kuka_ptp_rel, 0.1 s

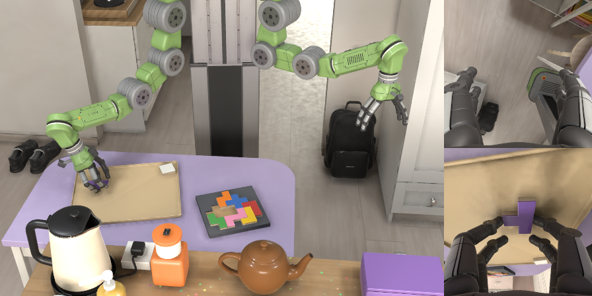R joints 42 5 48 47 134 153 -103, 429 -418 27, -2 40 -92, -100 -4 0, 44, tips 18 -29 146, 18 30 147, -18 27 146, -18 -26 146. L joints 53 -14 95 40 112 162 161, 348 526 204, 8 0 -100, 25 -97 2, 126, tips 18 74 147, 18 -74 147, -18 -74 147, -18 74 147. Torso joints 683. Base. Camera 1948 56 1219, -82 -3 -57, -2 100 -3

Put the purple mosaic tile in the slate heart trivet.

R: PTP_REL {A1 -0.08, A2 -0.01, A3 0.60, A4 -0.34, A5 -0.44, A6 0.58, A7 -0.33}
R: GRIP(29.2)
